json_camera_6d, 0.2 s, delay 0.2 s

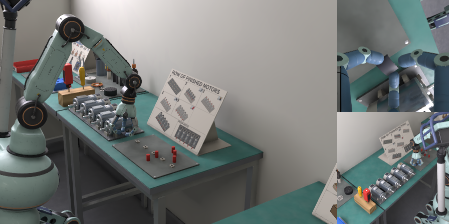R -205 100 2148, -18 95 25, -86 -28 42, 29, tips 0 -25 133, 16 9 130, -20 14 133. Base. Camera 1722, 0 -93 -36
{"arm": {"position": [-0.205, 0.100, 2.148], "rotation": [-0.470, 0.142, -0.871, -0.864, -0.279, 0.420], "gripper": 0.029, "thumb": [0.000, -0.025, 0.133], "index": [0.016, 0.009, 0.130], "middle": [-0.020, 0.014, 0.133]}, "base": [0.000, 0.000, 0.000]}

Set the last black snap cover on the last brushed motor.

{"arm": {"position": [-0.191, 0.027, 2.219], "rotation": [-0.454, 0.143, -0.880, -0.872, -0.273, 0.406], "gripper": 0.014, "thumb": [0.000, -0.021, 0.131], "index": [0.016, 0.009, 0.130], "middle": [-0.017, 0.008, 0.131]}, "base": [0.000, 0.000, 0.000]}
